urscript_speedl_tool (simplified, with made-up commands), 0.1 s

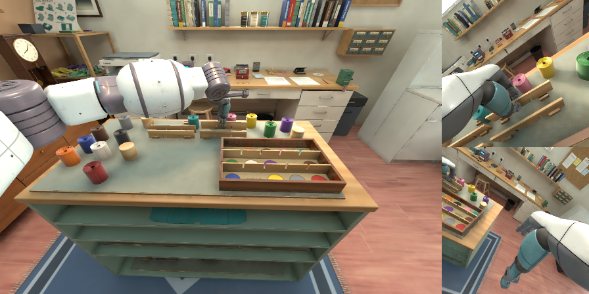R 579 94 209, 0 100 0, 7 0 100, 119, tips 21 -14 152, 30 130 154, 6 130 155. L 10 359 649, 0 100 7, -7 7 -100, 1, tips 21 -46 153, 30 -67 154, 6 -68 154. Base. Head 4 38. Camera 430, 0 61 79, 100 0 0

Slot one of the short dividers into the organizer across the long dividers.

right: speedl(in_tool([0.000, 0.000, 0.000, 0.00, 0.00, 0.00]), a=5)
right: rq_move(0)
right: set_thumb([0.000, 0.000, 0.000])
right: set_index([0.000, 0.000, 0.000])
right: set_middle([0.000, 0.000, 0.000])
left: speedl(in_tool([0.114, 0.052, -0.107, -0.02, 0.04, 0.61]), a=5)
left: rq_move(255)
left: set_thumb([0.000, 0.000, 0.000])
left: set_index([0.000, 0.000, 0.000])
left: set_middle([0.000, 0.000, 0.000])
set_base([0.000, 0.000, 0.00])
set_head([0.00, 0.00])
